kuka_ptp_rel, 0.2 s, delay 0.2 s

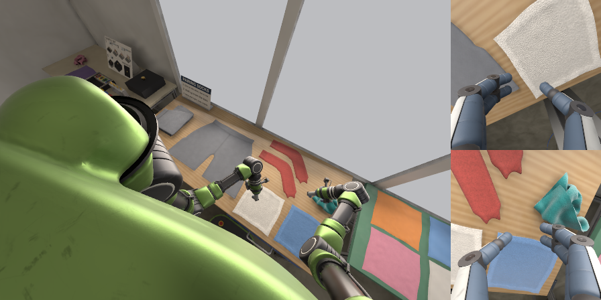R joints 13 15 71 31 -102 56, 549 -279 942, 13 -7 -99, 36 -93 11, 45, tips 0 -31 145, 12 31 147, -12 31 147. L joints -20 -6 96 39 -101 78, 362 45 944, 0 0 -100, -60 -80 0, 45, tips 0 32 146, 12 -31 146, -12 -31 146. Torso joints 838. Base. Head 35 60. Camera 88 37 1827, 41 29 -87, 57 -82 0

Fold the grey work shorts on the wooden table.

R: PTP_REL {A1 -1.32, A2 0.81, A3 -0.12, A4 1.41, A5 4.31, A6 7.71}
R: GRIP(45.6)
L: PTP_REL {A1 1.69, A2 -0.97, A3 1.93, A4 0.51, A5 1.59, A6 3.71}
L: GRIP(46.0)
